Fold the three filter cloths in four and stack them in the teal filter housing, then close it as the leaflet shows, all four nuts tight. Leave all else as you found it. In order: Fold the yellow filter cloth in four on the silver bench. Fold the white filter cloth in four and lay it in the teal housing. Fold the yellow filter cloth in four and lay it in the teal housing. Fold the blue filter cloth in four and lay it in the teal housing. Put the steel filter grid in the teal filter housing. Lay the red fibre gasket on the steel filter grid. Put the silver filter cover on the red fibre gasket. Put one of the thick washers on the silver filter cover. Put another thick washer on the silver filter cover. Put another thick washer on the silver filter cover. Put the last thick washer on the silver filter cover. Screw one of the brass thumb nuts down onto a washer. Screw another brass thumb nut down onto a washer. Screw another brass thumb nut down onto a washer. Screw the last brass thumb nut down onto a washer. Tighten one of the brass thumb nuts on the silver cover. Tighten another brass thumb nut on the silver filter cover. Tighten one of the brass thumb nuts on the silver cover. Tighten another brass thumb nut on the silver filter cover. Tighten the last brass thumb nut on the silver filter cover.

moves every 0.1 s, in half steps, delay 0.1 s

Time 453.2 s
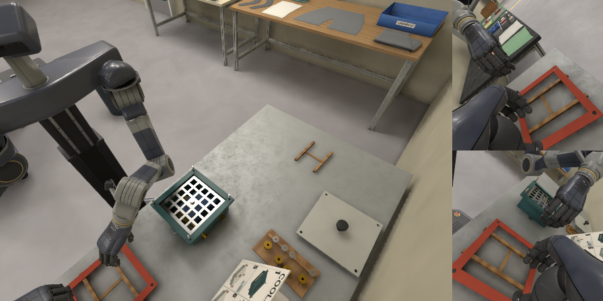C550 R370685274500600500569500573046t515517624i521578625m504577625r487578621l472579609e293651292 L407686312500600500569500573046t515484624i521423625m504422625r487422622l472421609e425684387

R492548500t500509499i500495500m500497500 L494548500t501483496i500510498m500506499
R494558500t499498500i500499500m500499500e498522512 L494558502t499506501i500498501m500501501
R494562502t500498500i500499500 L494562502i500497501m500500501
R494564502 L494564502
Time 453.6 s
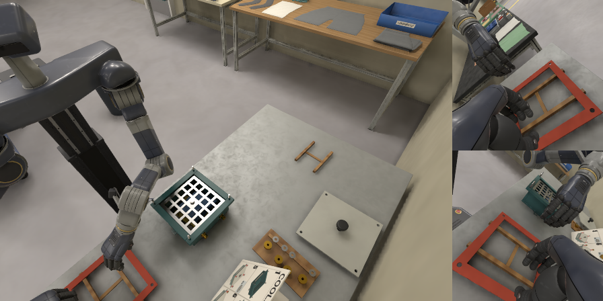C550 R369698273500600500569500573036t515523624i521573625m504574625r487575621l472576609e292656295 L405698311500600500569500573030t515473623i521429625m504427625r487425622l472423609e423688391

R494566502 L496564502
R496566502 L498566502
R500564504e508522508 L498566504
R500560504e508516506 L498560504
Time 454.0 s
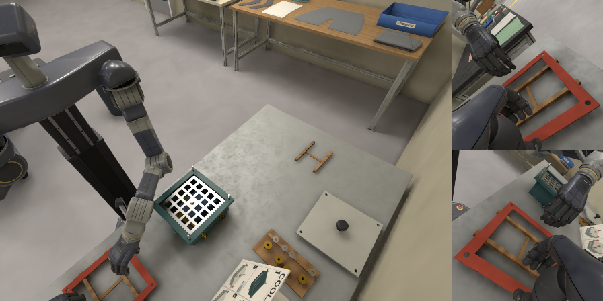C550 R368713273500600500569500572039t515520624i521574625m504574625r487575621l472576609e293663299 L404713311500600500569500572039t515480624i521426625m504426625r487425622l472423609e420692397

R500552502 L500552502
R500540502 L500542502
R500528504 L500530504
R500514504 L500514504
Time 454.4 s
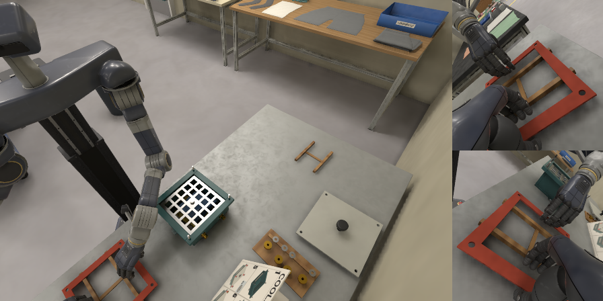C550 R368724273500600500569500573039t515520624i521574625m504574625r487575621l472576609e295666300 L404724312500600500569500573039t515480624i521426625m504426625r487425622l472423609e419694401

hold
R498498502
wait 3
Rt500504500i500496500m500496500r500495500l500495500 Lt500495500i500505500m500505500r500505500l500506500
hold
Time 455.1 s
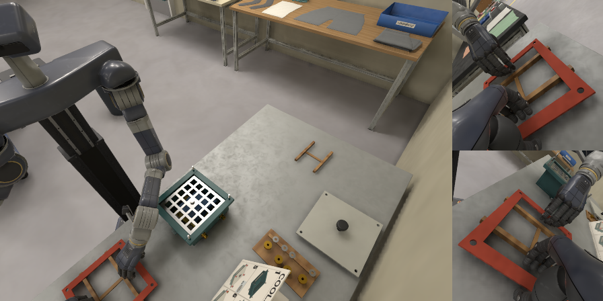C550 R368725273500600500569500573039t515520624i521574625m504574625r487575621l472576609e295667301 L404725312500600500569500573039t515480624i521426625m504426625r487426622l472423609e418695402

Rt500504500i500496500m500496500r500495500l500495500 Lt500495500i500505500m500506500r500505500l500506500
Rt500503500i500496500m500496500r500495500l500495500 Lt500496500i500505500m500506500r500505500l501505500
Rt500503500i500496500m500496500r500495500l500495500 Lt500496500i500505500m500505500r500505500l501505500
Rt500503500i500496500m500496500r500495500l500495500 Lt500496500i500505500m500506500r500505500l500505500
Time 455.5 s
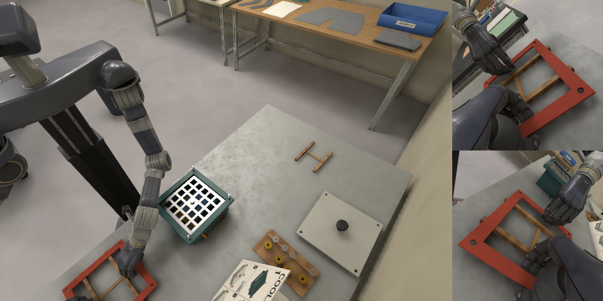C550 R368725273500600500569500573029t515525624i521568625m504569625r487567621l472569609e295667301 L404725312500600500569500573026t515474624i521433625m504434626r487433622l472431609e418695402

Rt500503500i500496500m500496500r500495500l500495500 Lt500495500i500505500m500500499r500505500l500505500
Rt500504500i500496500m500496500r500495500l500495500 Lt500499500i500501500m500501500r500506500l500506500
Ri500495500m500496500r500501500l500495500 Lt501493498i500503499m500502499r500501500
Rt499500500i500499500m500501500r500499500l500498500 Lt501488496i500506498m500504499r500503499
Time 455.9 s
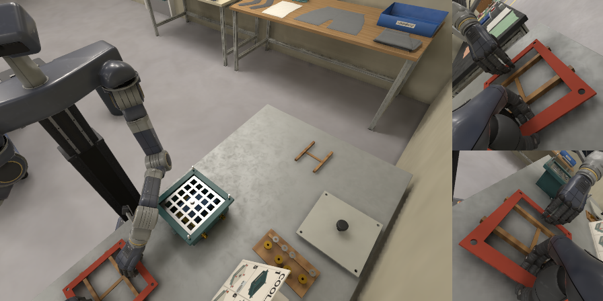C550 R368725273500600500569500573022t515527624i521564625m504565625r487564622l472564609e295667301 L404725312500600500569500572022t515472625i521436626m504435625r487437622l472437609e418695402

Rt500506499i500497499m500500499r500498499 Lt501485495i500507497m500505498r501504499
Rt501511497i500495498m500498499 Lr501504499
Rt501514496i500493498m500496499 Lt501486496i499508498m500505498l500501500
hold
Rt501513497i499491498m500495499l501499500
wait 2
Rt501514496l500499500
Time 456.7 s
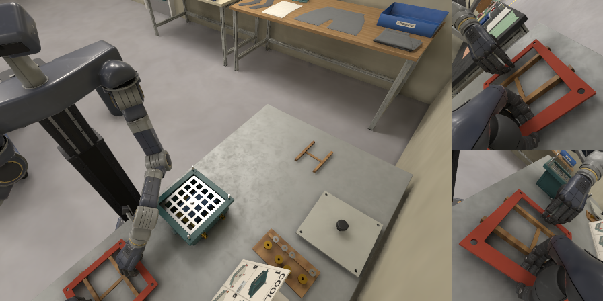C550 R368725273500600500569500573019t515529624i521563626m504564625r487564622l473560609e295667301 L404725312500600500569500572020t515471624i520437625m504436625r488437622l472440609e418695402

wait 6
R500492502 L500492502
R500484502 L500484502
R500474502 L500474502
R500466502 L500466502
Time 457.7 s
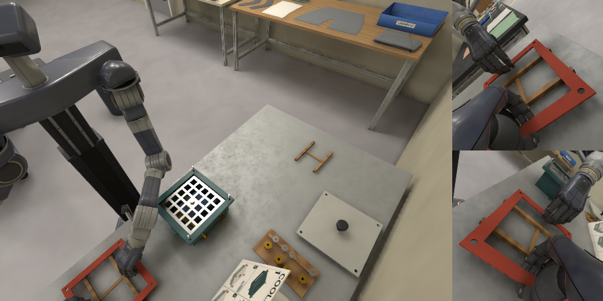C550 R368723273500600500569500573019t515529624i521563626m504564625r487564622l473560609e295667301 L404723311500600500569500572020t515471624i520437625m504436625r488437622l472440609e418694401

R500460502 L500460504
R500458504e494480488 L500458504
R500456504 L500456502
R500456502 L500456502
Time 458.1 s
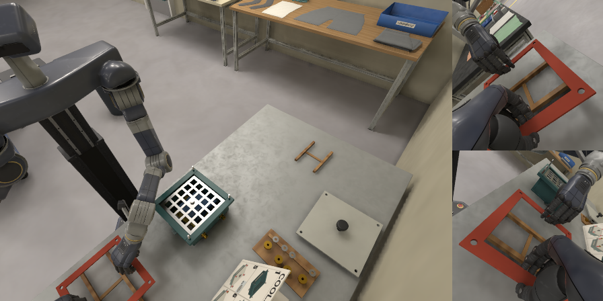C550 R368714273500600500569500573019t515529624i521563626m504564626r487564622l473560609e293664299 L404715311500600500569500572020t515471624i520437625m504436625r488437622l472440609e420693399

R500458502 L500456504
R500458502 L500458504
R500456504 L500458504m501505499r500505498
R498456504 L500458502
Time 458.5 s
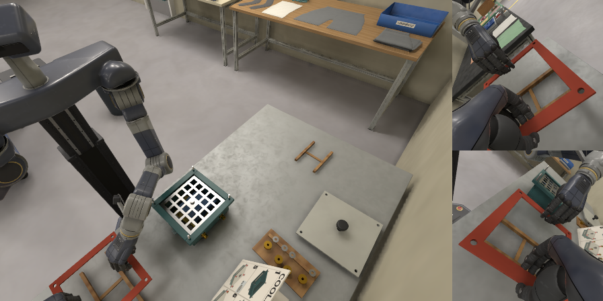C550 R368705273500600500569500573019t515529624i521563626m504564626r487564622l473560609e292661298 L404705312500600500569500572020t515471624i520437625m504436625r488437622l472440609e421691396

R498458502 L500458502
R500458502e500476488 L500456502
R500460502 L500460504
R500464502 L500466504
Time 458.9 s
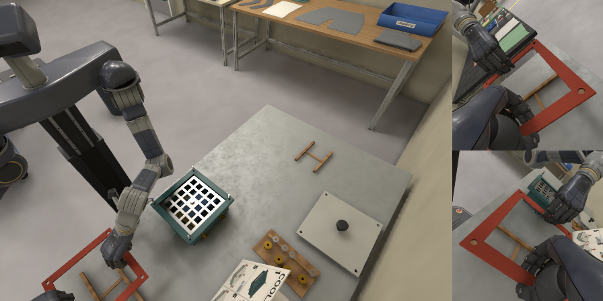C550 R368696273500600500569500573019t515529624i521563626m504564626r487564622l473560609e292657296 L404696311500600500569500572020t515471624i520437625m504437626r487437622l472440609e423689392

R500472504 L500474504
R498480504 L500478502
hold
R500496502
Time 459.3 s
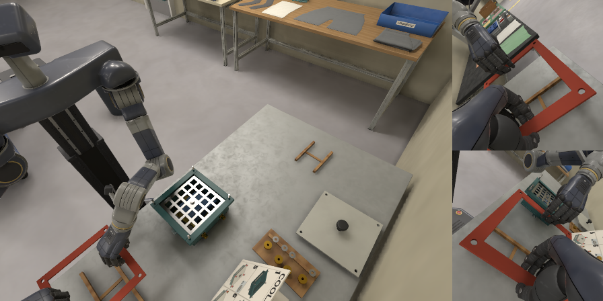C550 R368691273500600500569500573019t515529624i521563626m504564626r487564622l473560609e291654295 L404691311500600500569500572020t515471624i520437625m504437626r487437622l472440609e424686389

L500498504
hold
hold
B500505500
B500514500
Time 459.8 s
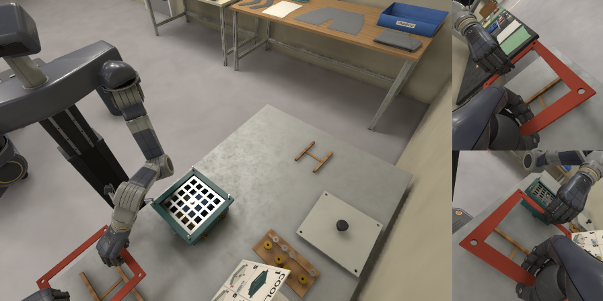C550 R368691273500600500569500573019t515529624i521563626m504564626r487564622l473560609e292654295 L404691311500600500569500572020t515471624i520437625m504437626r487437622l472440609e424686389

B501525500
B501534500
B501543500
B501550500
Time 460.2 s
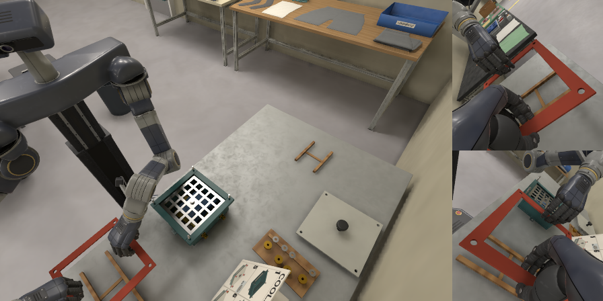C550 R376691282500600500569500573019t515529624i521563626m504564626r487564622l473560609e299654301 L413691320500600500569500572020t515471624i520437625m504437626r487437622l472440609e431686396

B502556500
B502561501
B502565501
Lt500486497i500507498r500504499 B502567500
